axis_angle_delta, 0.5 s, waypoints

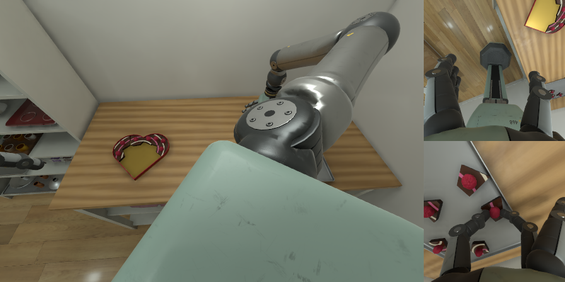R 157 -734 832, 0 1 -100, 100 4 0, 16, tips 0 -17 145, 23 102 129, 0 17 147, -23 103 129. L 408 48 1225, 0 0 -100, 0 -100 0, 126, tips 0 76 145, 23 -74 147, 0 -74 147, -23 -74 147. Base. Head -60 54. Camera 88 -66 1464, 29 -50 -81, -87 -50 0

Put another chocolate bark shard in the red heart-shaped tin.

right position: 0.0 -0.1 0.1; gripper: 0.0; thumb: 0.0 0.5 -0.1; index: 0.0 -0.9 0.7; middle: 0.0 -0.7 -0.3; ring: 0.0 -0.8 0.6
left position: 0.0 -0.1 0.0; rotation: -0.50 0.86 0.02 0.1
base: 0.0 0.0 0.0
head: 0.1 0.0
